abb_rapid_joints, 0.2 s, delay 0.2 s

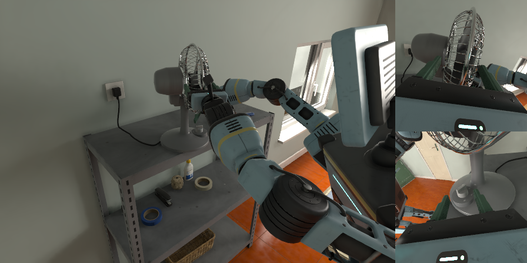R joints -27 131 6 51 -146 -95 71, 557 -455 565, 24 92 -31, 97 -25 -1, 56. L joints 131 -11 -86 57 -58 2 -18, 562 -307 763, 34 -93 14, -94 -34 -1, 90. Torso joints 439. Camera 512 494 995, 6 -89 -45, -100 -8 1
T_ROB_R: MoveAbsJ [-27.4,131.2,6.4,51.1,-146.4,-95.0,71.0], vmax, fine, tool0;
T_ROB_R: g_MoveTo 56.2;
T_ROB_L: MoveAbsJ [130.5,-11.0,-86.1,56.7,-57.7,1.9,-18.4], vmax, fine, tool0;
T_ROB_L: g_MoveTo 90.0;
Set_torso [439.0];

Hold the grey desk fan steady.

T_ROB_R: MoveAbsJ [-28.6,131.6,6.9,49.5,-146.3,-96.4,71.0], vmax, fine, tool0;
T_ROB_L: MoveAbsJ [130.3,-11.2,-85.6,56.3,-57.9,2.3,-18.7], vmax, fine, tool0;
T_ROB_L: g_MoveTo 82.5;
